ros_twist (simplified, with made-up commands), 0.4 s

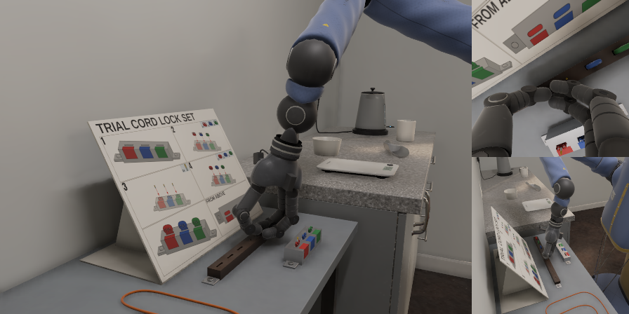R 553 193 23, 25 10 -96, -29 -94 -17, 0, tips 0 -10 158, 15 9 160, -15 7 159. Camera 47 806 334, 67 -72 -18, -73 -69 1

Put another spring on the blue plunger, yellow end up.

twist: {linear: {x: -0.008, y: -0.003, z: 0.041}, angular: {x: 0.00, y: 0.00, z: 0.00}}
gripper: {position: 0.000}
thumb: {thumb_x: 0.000, thumb_y: 0.000, thumb_z: 0.000}
index: {index_x: 0.000, index_y: 0.000, index_z: 0.000}
middle: {middle_x: 0.000, middle_y: 0.000, middle_z: 0.000}
